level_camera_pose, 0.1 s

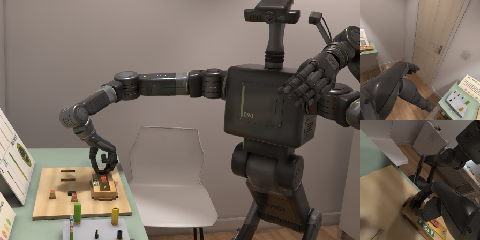R -238 477 1354, 0 100 0, 89 0 46, 18, tips 15 29 124, 24 62 126, 7 62 126, -10 40 63, -21 39 57. L 243 109 906, -73 68 1, 10 10 99, 96, tips 15 12 123, 21 -106 124, 4 -106 125, -13 -107 122, -28 -104 102. Camera 1320, 1 21 98, 100 -7 0
R441619588500600500589500546018t500500500i500500500m500500500r500500500l500500500 L561527477427568501510510599096t500500500i500500500m500500500r500500500l500500500

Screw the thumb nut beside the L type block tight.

R440620588500600500600500503003t502509498i499495499m500496498r500500498l500500499
